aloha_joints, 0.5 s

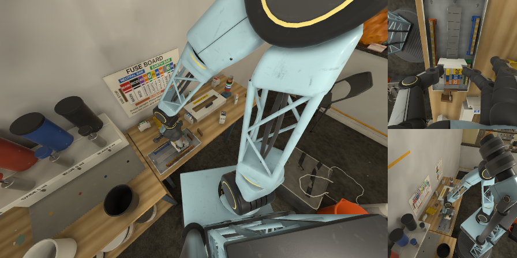R joints -10 10 31 140 -11 30 18, 371 251 93, 2 1 -100, 84 54 2, 37, tips 0 -30 175, 30 95 177, 0 31 177, -30 94 177. Torso joints 468. Camera 10 193 757, 55 -8 -83, -15 -99 0
[-0.179, 0.181, 0.536, 2.447, -0.195, 0.523, 0.311, 0.25, 0.000, -0.030, 0.175, 0.030, 0.095, 0.177, 0.000, 0.031, 0.177, -0.030, 0.094, 0.177, 0.468]

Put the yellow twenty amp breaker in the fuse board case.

[-0.177, 0.183, 0.526, 2.462, -0.210, 0.497, 0.313, 0.15, 0.000, 0.007, 0.158, 0.030, 0.095, 0.177, 0.000, -0.024, 0.146, -0.030, 0.094, 0.177, 0.468]
